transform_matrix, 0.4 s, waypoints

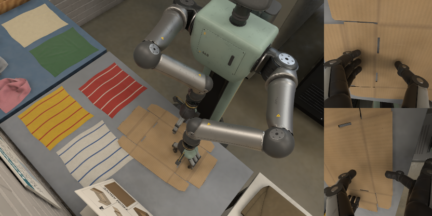R 327 11 29, 25 0 -97, -97 0 -25, 67, tips 0 -62 143, 23 103 129, 0 23 130, -23 103 129. L 454 119 20, 0 1 -100, 1 -100 -1, 80, tips 0 50 145, 23 -48 146, 0 -48 147, -23 -48 147. Base. Camera 917 223 1202, -44 -25 -86, -61 78 8
right matrix: 0.001 -0.967 0.255 0.327 -1.000 0.000 0.003 0.011 -0.003 -0.255 -0.967 0.029; gripper: 0.067; thumb: 0.000 -0.062 0.143; index: 0.023 0.103 0.129; middle: 0.000 0.023 0.130; ring: -0.023 0.103 0.129
left matrix: 1.000 0.007 0.005 0.454 0.006 -1.000 0.013 0.119 0.005 -0.013 -1.000 0.020; gripper: 0.080; thumb: 0.000 0.050 0.145; index: 0.023 -0.048 0.146; middle: 0.000 -0.048 0.147; ring: -0.023 -0.048 0.147
base: 0.000 0.000 0.000

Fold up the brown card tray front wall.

right matrix: 0.001 -0.967 0.254 0.327 -1.000 0.000 0.002 0.011 -0.002 -0.254 -0.967 0.028; gripper: 0.088; thumb: 0.000 -0.083 0.140; middle: 0.000 0.022 0.130
left matrix: 1.000 0.002 0.003 0.452 0.002 -1.000 0.008 0.119 0.003 -0.008 -1.000 0.011; gripper: 0.081; thumb: 0.000 0.048 0.146; middle: 0.000 -0.050 0.147; ring: -0.023 -0.044 0.147
